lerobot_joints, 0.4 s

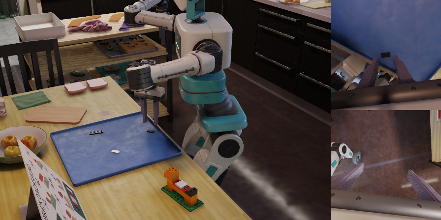R joints 96 18 77 108 -99 -98 -128, 170 -603 977, 0 0 -100, 0 -100 0, 128. L joints 91 31 -108 132 79 -77 -18, 282 99 822, 0 1 -100, 87 -50 0, 43. Torso joints 330. Base. Camera 336 1656 1682, -7 -88 -46, -100 9 -2
{"right_j1.pos": 96.3, "right_j2.pos": 18.2, "right_j3.pos": 77.4, "right_j4.pos": 108.3, "right_j5.pos": -99.1, "right_j6.pos": -98.1, "right_j7.pos": -127.7, "right_grip.pos": 100, "left_j1.pos": 91.0, "left_j2.pos": 31.4, "left_j3.pos": -107.8, "left_j4.pos": 132.4, "left_j5.pos": 79.0, "left_j6.pos": -77.0, "left_j7.pos": -17.7, "left_grip.pos": 34, "t1.pos": 329.7, "forward.pos": 0.0, "left.pos": 0.0, "turn_left.pos": 0.0}

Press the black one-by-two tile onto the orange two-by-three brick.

{"right_j1.pos": 96.3, "right_j2.pos": 18.2, "right_j3.pos": 77.3, "right_j4.pos": 108.3, "right_j5.pos": -99.1, "right_j6.pos": -98.2, "right_j7.pos": -127.7, "right_grip.pos": 100, "left_j1.pos": 89.9, "left_j2.pos": 31.3, "left_j3.pos": -108.5, "left_j4.pos": 131.9, "left_j5.pos": 77.3, "left_j6.pos": -76.1, "left_j7.pos": -17.8, "left_grip.pos": 34, "t1.pos": 329.5, "forward.pos": 0.0, "left.pos": 0.1, "turn_left.pos": 0.0}
